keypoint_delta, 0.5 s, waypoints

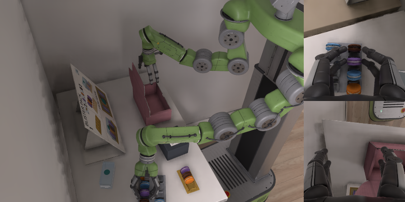R -20 1094 1252, 0 100 0, 45 0 -89, 126, tips 18 -74 147, 18 74 147, -18 74 147, -18 -74 147. L -30 1143 564, -6 86 -51, -100 -6 1, 36, tips 18 26 147, 18 -26 147, -18 -27 147, -18 27 147. Base. Camera 1192, 0 72 69, 100 0 0

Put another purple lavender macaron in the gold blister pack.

R500500500501499500501500500 L536391508509502495518500504t500500500i500500500m500503499r500497499
